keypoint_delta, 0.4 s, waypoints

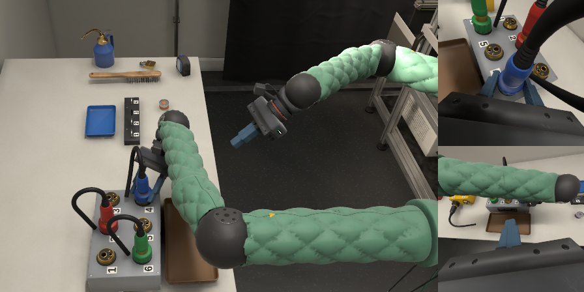R 111 872 885, -72 64 -26, -34 0 94, 0. L -131 1076 870, -36 64 -67, -88 1 48, 49. Camera 1183, 5 71 70, 100 -8 0

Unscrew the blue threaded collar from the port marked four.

R499501500 L500496503507500497489501506
